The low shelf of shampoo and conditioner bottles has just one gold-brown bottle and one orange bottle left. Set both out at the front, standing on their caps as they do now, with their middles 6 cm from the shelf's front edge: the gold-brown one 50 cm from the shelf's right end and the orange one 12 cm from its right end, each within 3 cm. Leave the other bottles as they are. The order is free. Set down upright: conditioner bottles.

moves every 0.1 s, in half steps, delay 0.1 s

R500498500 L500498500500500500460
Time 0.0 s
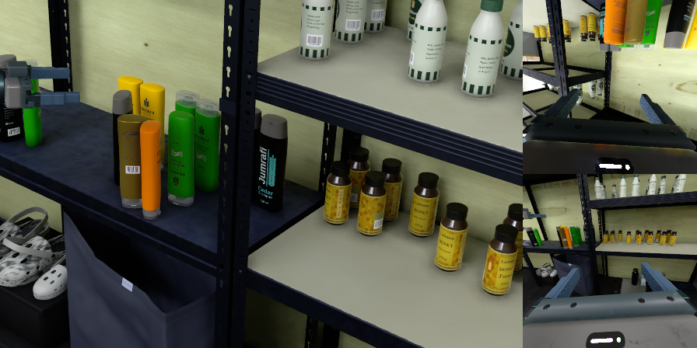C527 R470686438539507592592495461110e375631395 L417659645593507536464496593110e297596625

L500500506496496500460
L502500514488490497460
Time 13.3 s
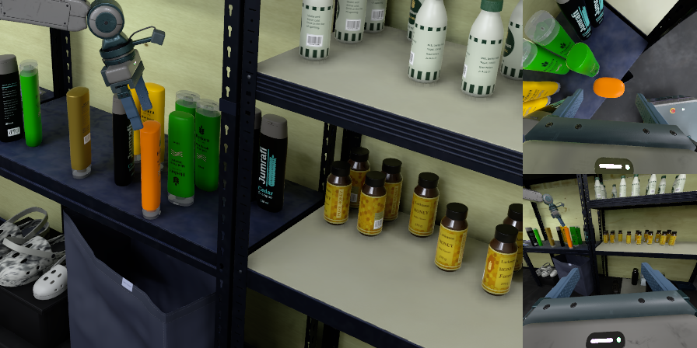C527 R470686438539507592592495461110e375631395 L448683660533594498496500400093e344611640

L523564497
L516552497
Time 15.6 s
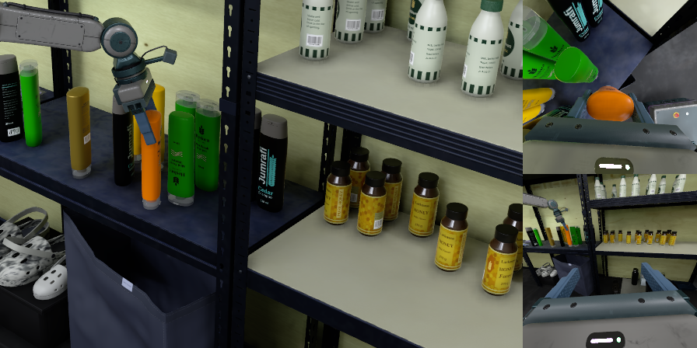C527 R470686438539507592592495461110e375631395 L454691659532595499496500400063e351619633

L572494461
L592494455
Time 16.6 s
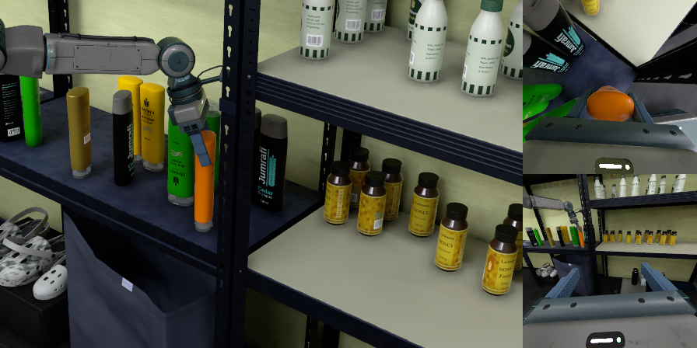C527 R471686438539507592592495461110e374631395 L483696646533595498495500400063e380630616

hold
hold
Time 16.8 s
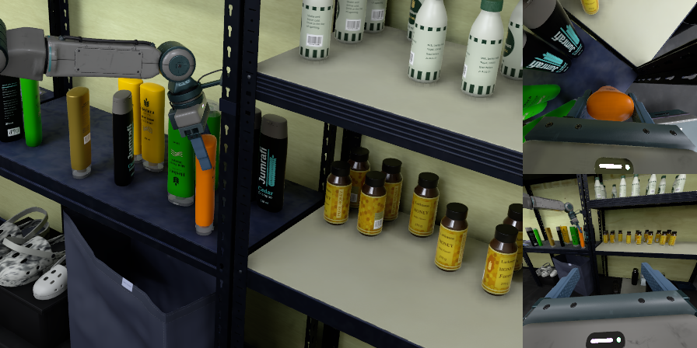C527 R470686438539507592592495461110e374631395 L483697645533594498495500400063e381630615

hold
L497498499500500500526
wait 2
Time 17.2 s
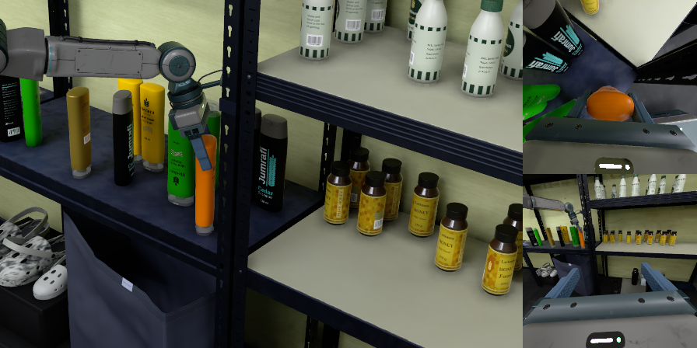C527 R470686438539507592592495461110e374631395 L483697645533594498495500400063e381631615

hold
hold
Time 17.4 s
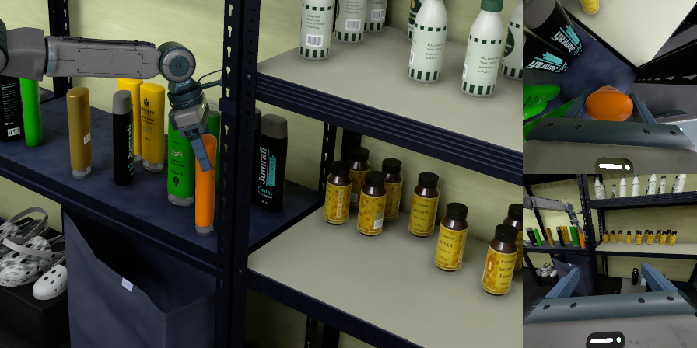C527 R470686438539507592592495461110e374631395 L483697645533594498495500400079e381631615

L498498501
L496488500
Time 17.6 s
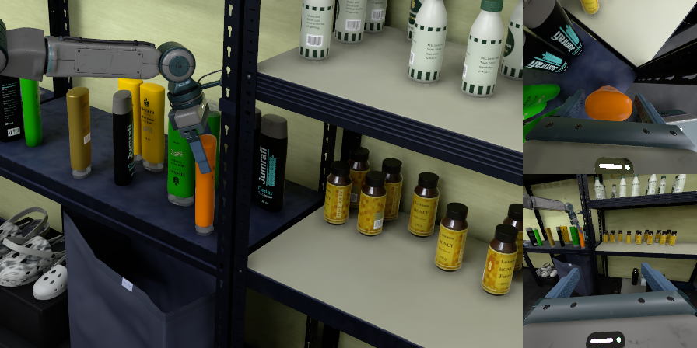C527 R470686438539507592592495461110e374631395 L483698645533594498495500400089e381631615

L489470500
L481444501
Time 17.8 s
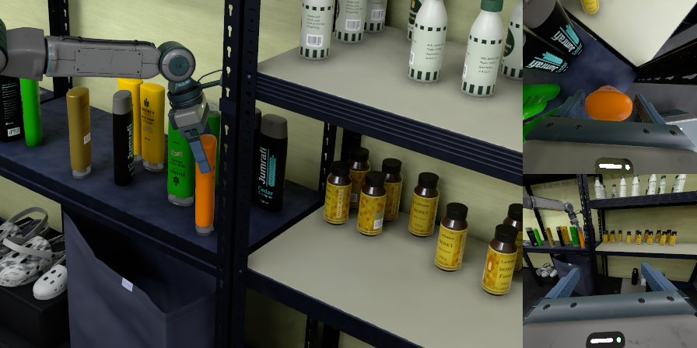C527 R470686438539507592592495461110e374631395 L483697645533594498495500400089e381631615

L470422502
L459406496
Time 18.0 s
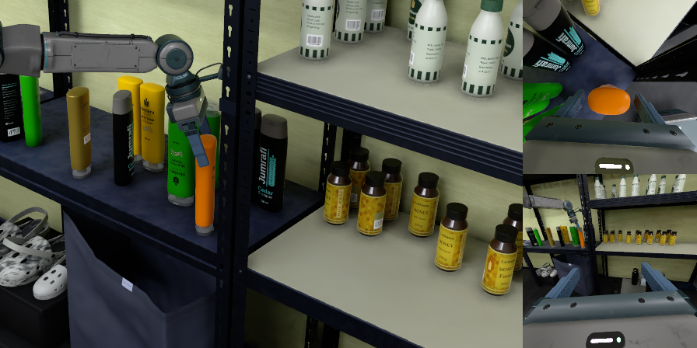C527 R471686438539507592592495461110e374631395 L481692645533594498496500400089e379630616

L448396485
L436404466
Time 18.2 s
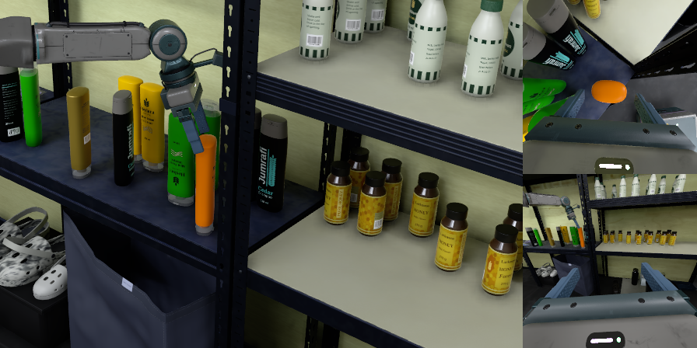C527 R470686438539507592592495461110e374631395 L478685645533594498496500400089e375629620

L424420443
L418442428
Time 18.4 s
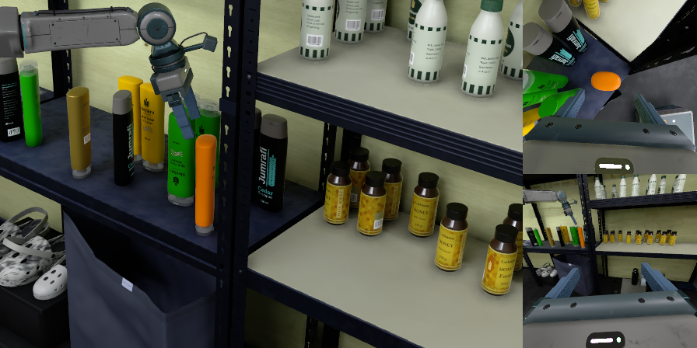C527 R470686438539507592592495461110e374631395 L473677643533594499496500400089e368627624

L420456423
L429468430
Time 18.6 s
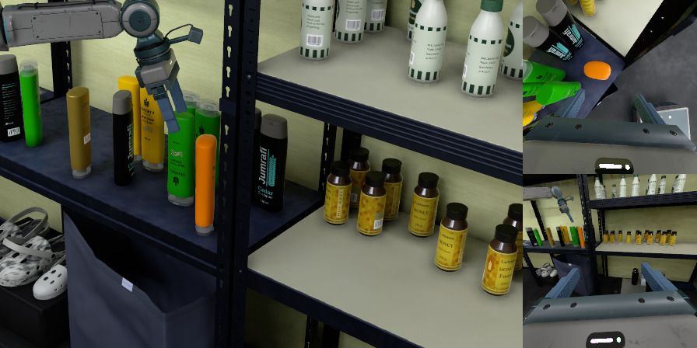C527 R470686438539507592592495461110e374631395 L466672637533594499496500400089e360626626

L443476442
L459484461
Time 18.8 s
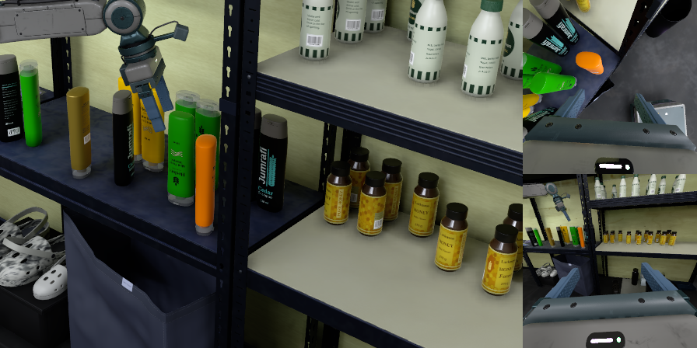C527 R470686438539507592592495461110e375631395 L461670631533594499496500400089e354625626

L475490478
hold
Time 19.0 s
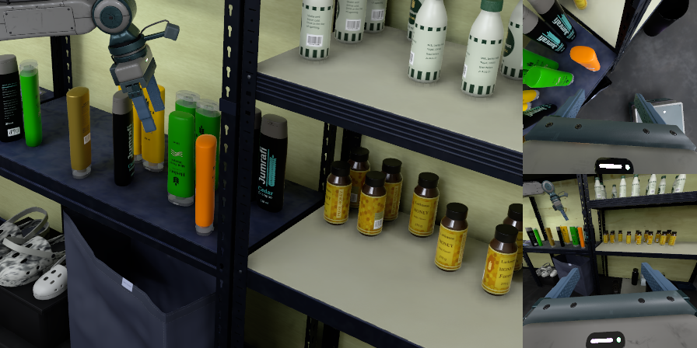C527 R470686438539507592592495461110e375631395 L458668628533594499496500400089e350624627

hold
hold
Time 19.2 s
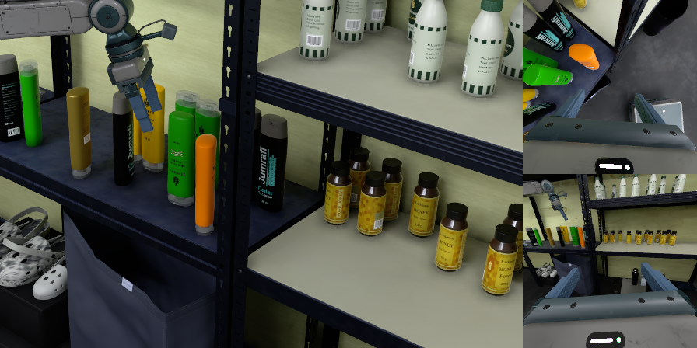C527 R470686438539507592592495461110e375631395 L457668627533594498496500400089e349624627

hold
hold
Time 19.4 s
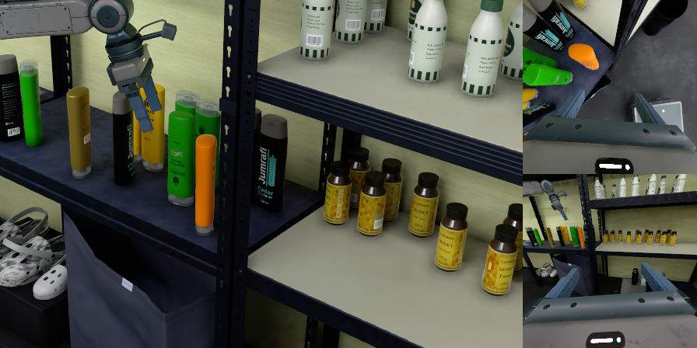C527 R471686438539507592592495461110e375631395 L457668627533595498496500400089e349624627

hold
hold
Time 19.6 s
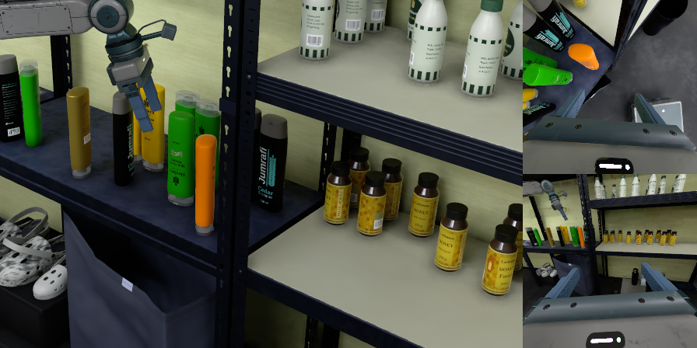C527 R470686438539507592592495461110e375631395 L457668627533595498496500400089e349624627

hold
hold
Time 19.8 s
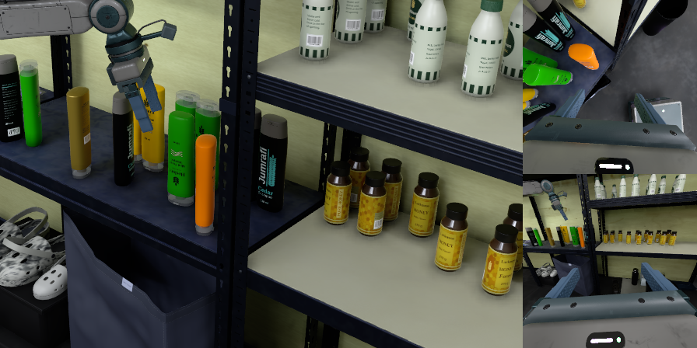C527 R470686438539507592592495461110e375631395 L457668627533595498496500400089e349624627

done
